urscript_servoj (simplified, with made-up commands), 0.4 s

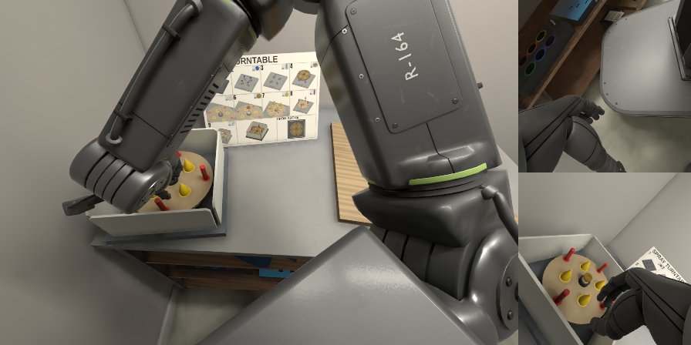R joints 133 8 -121 125 80 -71 129, 416 -3 1027, 4 -2 -100, 97 -24 4, 22, tips 12 22 104, 20 57 105, 5 57 105, -8 34 55, -18 33 50. L joints 13 35 -106 61 -12 -19 64, 110 258 431, -30 35 -89, -57 68 46, 81, tips 13 10 103, 18 -89 104, 3 -90 105, -11 -90 102, -24 -88 86. Torso joints 712. Base. Head -32 52. Camera 116 -39 1376, 52 -33 -79, -53 -85 0
right: servoj([2.3262, 0.1311, -2.1044, 2.1858, 1.4040, -1.2440, 2.2456])
right: rq_move(184)
right: set_thumb([0.012, 0.022, 0.104])
right: set_index([0.020, 0.057, 0.105])
right: set_middle([0.005, 0.057, 0.105])
right: set_ring([-0.008, 0.034, 0.055])
right: set_little([-0.018, 0.033, 0.050])
left: servoj([0.2219, 0.6144, -1.8439, 1.0722, -0.2122, -0.3338, 1.1254])
left: rq_move(0)
left: set_thumb([0.013, 0.010, 0.103])
left: set_index([0.018, -0.089, 0.104])
left: set_middle([0.003, -0.090, 0.105])
left: set_ring([-0.011, -0.090, 0.102])
left: set_little([-0.024, -0.088, 0.086])
set_torso([0.712])
set_base([0.000, 0.000, 0.0000])
set_head([-0.5620, 0.9034])

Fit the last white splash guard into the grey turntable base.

right: servoj([2.4907, 0.5989, -2.1512, 2.4455, 1.3689, -1.1062, 1.7829])
right: rq_move(185)
right: set_index([0.020, 0.056, 0.105])
right: set_little([-0.017, 0.033, 0.050])
left: servoj([0.2211, 0.6138, -1.8427, 1.0691, -0.2138, -0.3306, 1.1264])
set_base([0.000, 0.000, 0.0002])
